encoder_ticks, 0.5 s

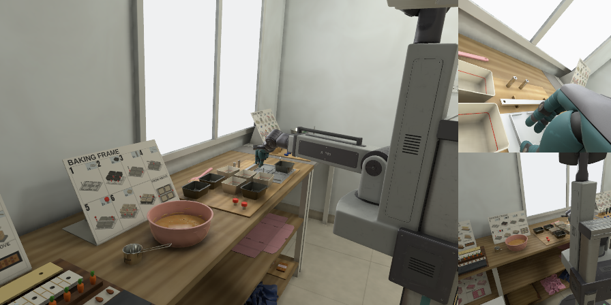R joints 4 90 14 -32 -48 42, 679 -114 107, 19 -15 -97, 81 -54 24, 20, tips 15 30 122, 24 65 123, 6 65 123, -8 31 78, -18 32 69. Torso joints 596. Base. Camera -259 1168 570, 65 -72 -25, -74 -68 4
2097,3070,14,1681,1504,2524,20,15,30,122,24,65,123,6,65,123,-8,31,78,-18,32,69,596,0,0,2048

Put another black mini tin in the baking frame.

1992,3078,16,1794,1523,2375,20,15,30,122,24,65,123,6,65,123,-8,31,78,-18,32,70,596,0,0,2048
